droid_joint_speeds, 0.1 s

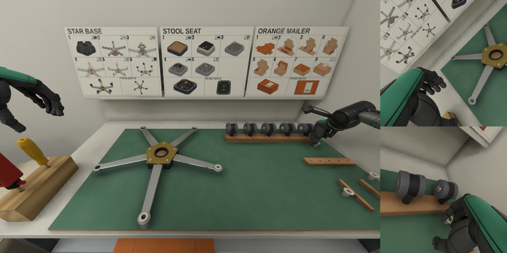R joints 103 67 -94 68 64 -57 47, 643 -555 67, 4 -2 -100, 80 -60 4, 20, tips 15 22 124, 15 71 126, 7 43 74, -10 40 66, -21 39 59. L joints 135 88 -87 112 96 -86 15, 461 364 283, -1 0 -100, -98 20 1, 62, tips 15 -8 124, 21 -85 126, 4 -85 125, -12 -86 122, -27 -88 109. Torso joints 170. Base. Head 0 20. Camera 193 0 432, 84 0 -54, 0 -100 0

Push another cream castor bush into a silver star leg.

[-0.08, -0.51, 0.11, -1.13, 0.15, 0.03, -0.27, 0.79, 0.000, 0.000, 0.000, 0.000, 0.000, 0.000, 0.000, 0.000, 0.000, 0.000, 0.000, 0.000, 0.000, 0.000, 0.000, 0.00, 0.01, 0.00, 0.01, 0.00, 0.00, 0.00, 0.36, 0.000, 0.000, 0.000, 0.000, 0.000, 0.000, 0.000, 0.000, 0.000, 0.000, 0.000, 0.000, 0.000, 0.000, 0.000, 0.000, 0.000, 0.000, 0.00, 0.00, 0.00]
